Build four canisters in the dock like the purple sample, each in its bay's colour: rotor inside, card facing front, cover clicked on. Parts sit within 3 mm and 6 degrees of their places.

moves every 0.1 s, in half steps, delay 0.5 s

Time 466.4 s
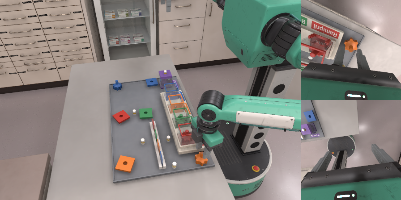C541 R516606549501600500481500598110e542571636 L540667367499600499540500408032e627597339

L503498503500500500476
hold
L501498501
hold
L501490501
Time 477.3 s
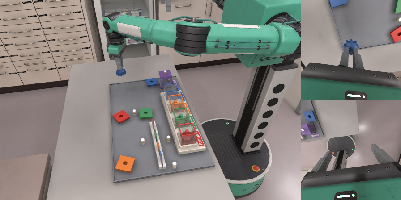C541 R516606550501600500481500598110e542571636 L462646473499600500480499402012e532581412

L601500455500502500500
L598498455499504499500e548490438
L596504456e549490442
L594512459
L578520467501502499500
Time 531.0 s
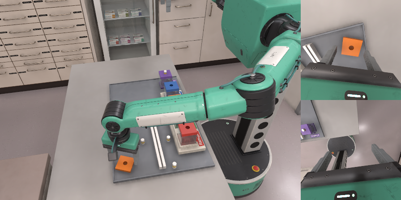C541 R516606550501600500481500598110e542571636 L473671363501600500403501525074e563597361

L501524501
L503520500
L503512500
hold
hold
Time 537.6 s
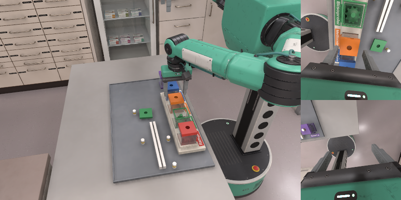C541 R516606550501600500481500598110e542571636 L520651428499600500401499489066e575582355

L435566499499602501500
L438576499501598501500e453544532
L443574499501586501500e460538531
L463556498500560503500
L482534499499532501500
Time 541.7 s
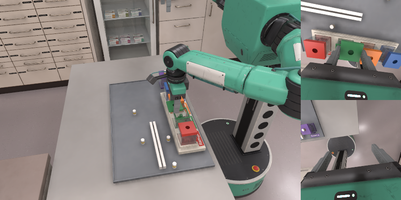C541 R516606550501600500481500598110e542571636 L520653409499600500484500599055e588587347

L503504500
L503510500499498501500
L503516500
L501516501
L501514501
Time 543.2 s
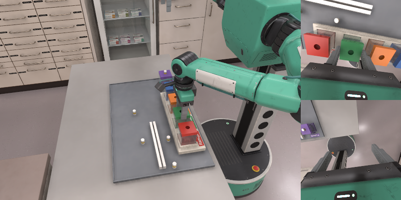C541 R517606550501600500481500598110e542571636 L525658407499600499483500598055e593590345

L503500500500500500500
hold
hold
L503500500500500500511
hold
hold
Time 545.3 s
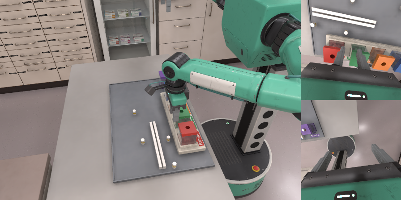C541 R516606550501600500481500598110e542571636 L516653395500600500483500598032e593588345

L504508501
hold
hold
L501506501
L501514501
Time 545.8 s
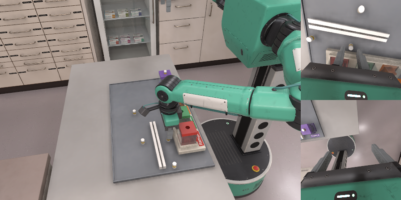C541 R516606550501600500481500598110e542571636 L512670390500600500483500599032e590593346

L501522501
L503522500
L503518500
L500510500
L501504501
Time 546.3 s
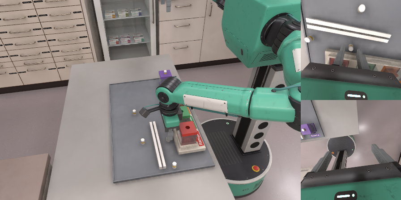C541 R516606550501600500481500598110e542571636 L512671390500600500483500599032e590594346

hold
hold
L501498501500500500477
hold
hold
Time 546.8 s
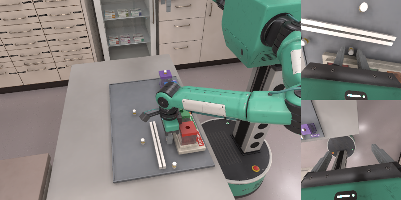C541 R516606550501600500481500598110e542571636 L512676390500600500483500598032e589596346

hold
L503494500
L503474500499500501495
L500446500
L500414500
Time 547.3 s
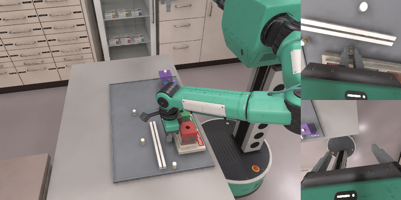C541 R516606550501600500481500598110e542571636 L512676390500600500483500598013e589596346

L506394500e513462498
L520394497
L538410492
L563448483
L579484478
L567506481
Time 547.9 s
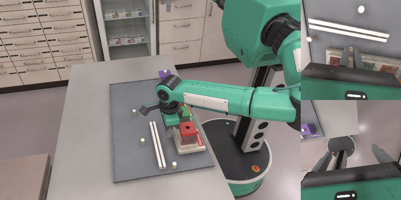C541 R516606550501600500481500598110e542571636 L512666390499600499483501598013e591593345

L542512490
L518508498
hold
hold
hold
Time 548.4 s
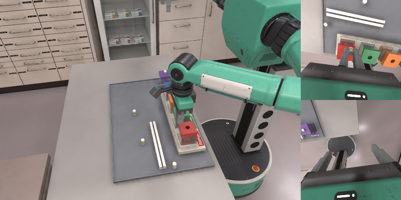C541 R516606550501600500481500598110e542571636 L523649387499600499483501598013e604589342

L503502500
L503504500
L501508501501500499500
L501508501
L501510501
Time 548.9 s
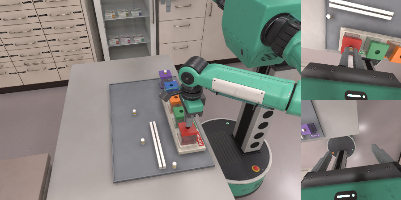C541 R516606550501600500481500598110e542571636 L529651386499600499483501598013e609591341

L503510500
L503510500
L501510501
L501506501
L501504501
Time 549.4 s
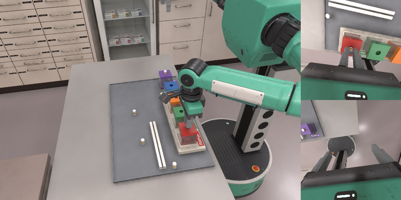C541 R516606550501600500481500598110e542571636 L529652386500600500483500598013e609592341

hold
hold
L501498501
hold
hold
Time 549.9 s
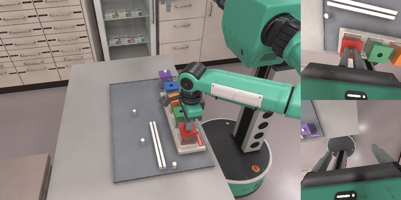C541 R516606550501600500481500598110e542571636 L529655386500600500483500598013e609592341

hold
L503498500500500500511
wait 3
L501494501
L501480501
L500470500
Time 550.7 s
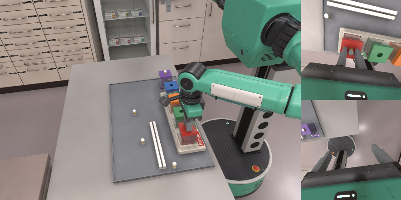C541 R516606550501600500481500598110e542571636 L529655386500600500483500598024e609592341

L500466497
L495470490500500500503
L485482472
L476498453499500501506
L468516434
L464534427
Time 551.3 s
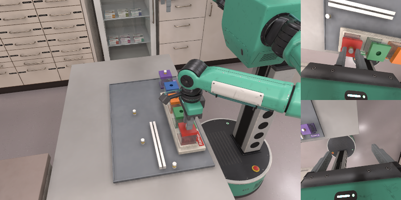C541 R516606550501600500481500598110e542571636 L529653386500600500483500598024e609592341

L463556426
L467570433e480510503
L475576448
L482566467
L494548486
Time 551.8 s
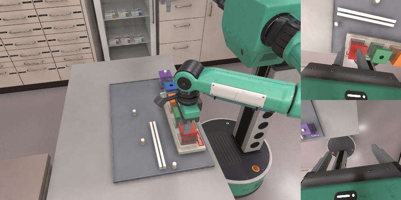C541 R516606550501600500481500598110e542571636 L524649376500600500483500598031e609592341

L500528497
hold
hold
hold
L501498501
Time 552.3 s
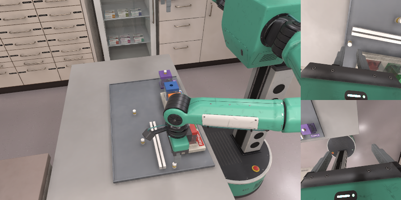C541 R516606549501600500481500598110e542572636 L516667361500600500483500598031e605595341

L501502501
L501508501
L501516501
L503522500
L503524500
L501516501
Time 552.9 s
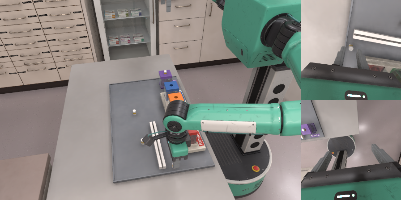C541 R516606550501600500481500598110e542571636 L516670360500600499483501598031e605596341

L501508501
L503502503
hold
hold
L501498501500500500477
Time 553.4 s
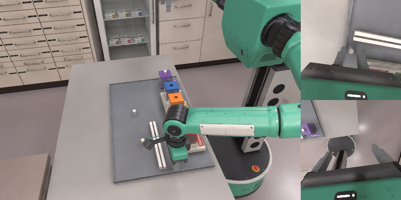C541 R516606550501600500481500598110e542571636 L516674360500600499483501598031e604598341

hold
hold
hold
L501488501
L501464501500500500495
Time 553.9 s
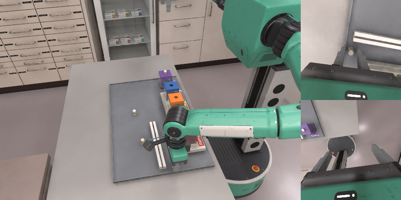C541 R516606550501600500481500598110e542571636 L516676360500600499483501598031e604598341

L501436501
L502406504e506472500
L506394520
L513404551
L519434579
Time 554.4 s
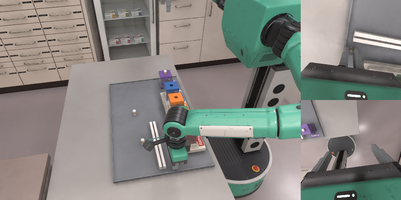C541 R516606549501600500481500598110e542571636 L516676360500600499483501598013e604598341

L521466597
L524488605
L524498608e471488508
L526498610e461484512
L524498608e458486512
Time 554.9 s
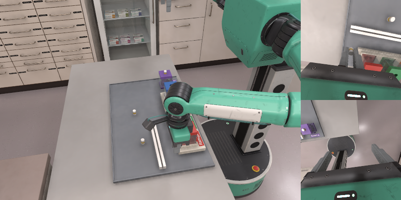C541 R516606549501600500481500598110e542571636 L516657363499600499483501598013e606592341

L522500596e455490515
L516502567
L510500539
L506498517
hold
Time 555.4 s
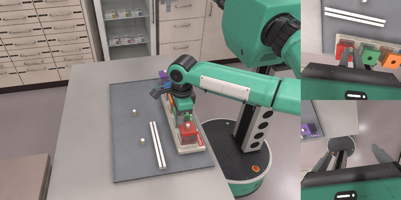C541 R516606549501600500481500598110e542571636 L521650389499600499483501598013e600589343

hold
hold
L500502500
L500506500
L501508501
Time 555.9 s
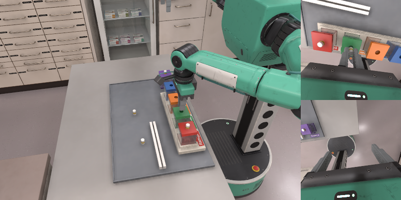C541 R516606550501600500481500598110e542571636 L525651407499600499483501598013e593588345

L503508500
L503510500
L503510500
L501510501
L501508501
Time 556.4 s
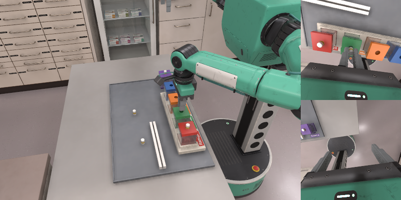C541 R516606550501600500481500598110e542571636 L525651407499600499483500598013e593588345

L503506500
L503504500
hold
hold
L501500501500500500511
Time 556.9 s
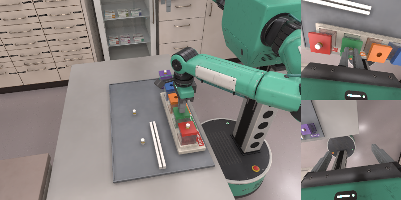C541 R516606550501600500481500598110e542571636 L525654407499600499483501598013e593589345

hold
hold
hold
L503484500
L503462500
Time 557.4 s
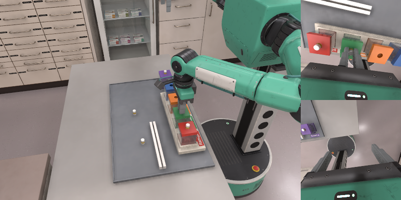C541 R516606550501600500481500598110e542571636 L525655407499600499483501598013e593590345

L496452499
L486462492
L467490483500500500503
L443522470e471502511
L425544462500500500504e457508517
L420554460e452516518
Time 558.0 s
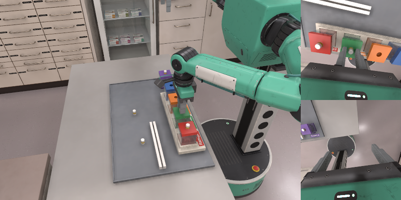C541 R516606550501600500481500598110e542571636 L525652407499600499483500598024e593589345

L421556458e450520521
L421556458e447522524
L421554458e448520525
L422550460
L437540468
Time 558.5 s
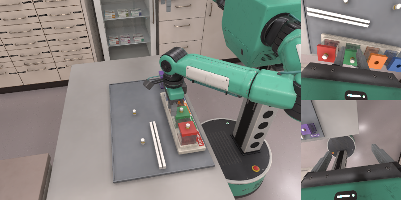C541 R516606550501600500481500598110e542571636 L514652401500600500483500598031e588588347

L461524480
L481510491
hold
hold
hold
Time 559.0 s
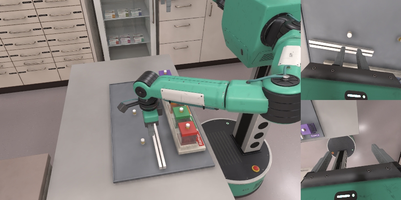C541 R516606550501600500481500598110e542571636 L495665391500600500483500598031e575593353

hold
L500508500
L501516501
L503522500
L503522500
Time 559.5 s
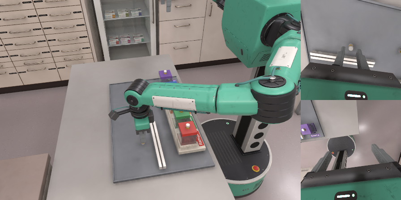C541 R516606550501600500481500598110e542571636 L487670387500600500483500598031e572595355

L503520500
L501512501
hold
hold
L503498500500500500478
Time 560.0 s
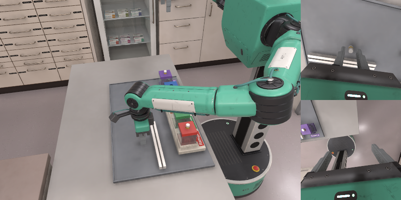C541 R516606550501600500481500598110e542571636 L487674387500600499483501598031e571596355

hold
hold
hold
L503496500
L503484500500500500495
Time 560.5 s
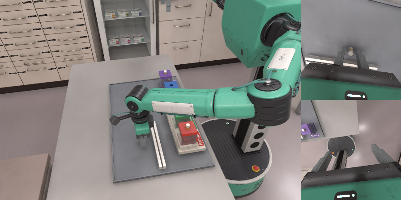C541 R516606550501600500481500598110e542571636 L487676387500600499483501598031e571598355

L501466501
L501440501500500500504
L504420504
L516410515
L531412532e511460497
L548430554
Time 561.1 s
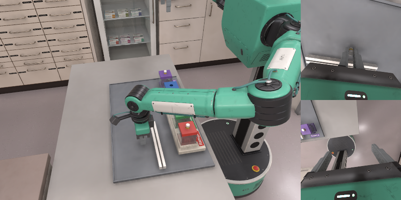C541 R516606550501600500481500598110e542571636 L487675387500600499483500598013e571598355

L564454572
L572478581
L573492583
L573500583
L573500583e497490503
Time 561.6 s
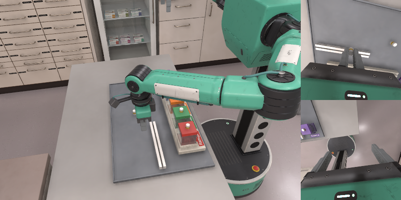C541 R516606550501600500481500598110e542571636 L490656390499600499483500598013e574590354

L573500583
L569500579
L554500559
L534502537
L516502518
